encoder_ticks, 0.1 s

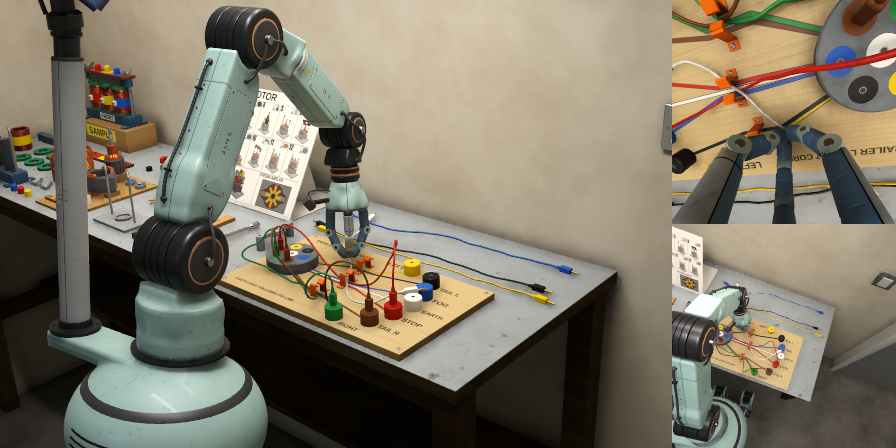R joints 2 17 111 -8 50 -34, 394 -40 48, -13 -10 -99, 78 61 -17, 0, tips 0 -4 144, 9 5 147, -8 5 147. Torso joints 241. Base. Camera -943 -977 782, 75 54 -38, 57 -82 -5
2068,2238,3315,1960,2620,1658,0,0,-4,144,9,5,147,-8,5,147,241,0,0,2048

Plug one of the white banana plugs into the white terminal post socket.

2069,2235,3322,1961,2608,1657,0,0,-4,144,3,3,145,-4,4,145,241,0,0,2048
